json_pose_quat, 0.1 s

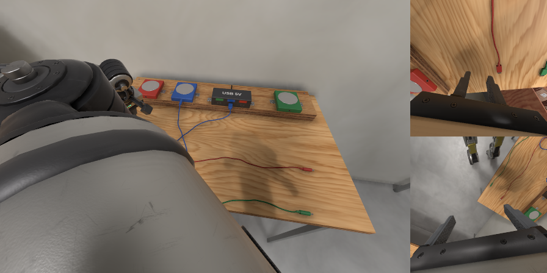R 379 -140 477, 0 0 -100, 0 100 0, 110. L 106 552 95, -10 32 -94, -96 -29 1, 37. Base. Head 53 52. Camera 85 60 509, 37 49 -79, 80 -60 0
{"right": {"position": [0.379, -0.140, 0.477], "rotation": [0.000, 0.000, -1.000, -0.001], "gripper": 0.110}, "left": {"position": [0.106, 0.552, 0.095], "rotation": [0.098, -0.790, 0.590, 0.136], "gripper": 0.037}, "base": [0.000, 0.000, 0.000], "head": [0.922, 0.906]}

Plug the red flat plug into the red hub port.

{"right": {"position": [0.379, -0.139, 0.478]}, "left": {"position": [0.074, 0.552, 0.082], "rotation": [0.086, -0.836, 0.522, 0.144]}}
